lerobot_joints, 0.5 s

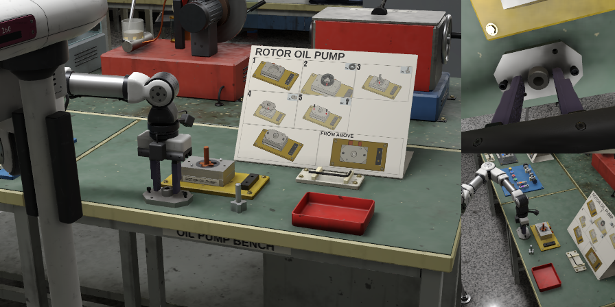R joints -58 93 91 129 88 87 103, 609 -40 883, -1 0 -100, 11 -99 0, 37. Torso joints 626. Base. Camera -720 -910 1552, 83 44 -35, 46 -89 -2
{"j1.pos": -58.3, "j2.pos": 93.3, "j3.pos": 91.5, "j4.pos": 129.1, "j5.pos": 87.9, "j6.pos": 87.0, "j7.pos": 103.2, "grip.pos": 33, "t1.pos": 625.7, "forward.pos": 0.0, "left.pos": 0.0, "turn_left.pos": 0.0}

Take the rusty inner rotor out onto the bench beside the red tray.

{"j1.pos": -55.6, "j2.pos": 98.8, "j3.pos": 81.5, "j4.pos": 122.8, "j5.pos": 77.6, "j6.pos": 92.4, "j7.pos": 105.7, "grip.pos": 27, "t1.pos": 625.7, "forward.pos": 0.0, "left.pos": 0.0, "turn_left.pos": 0.0}
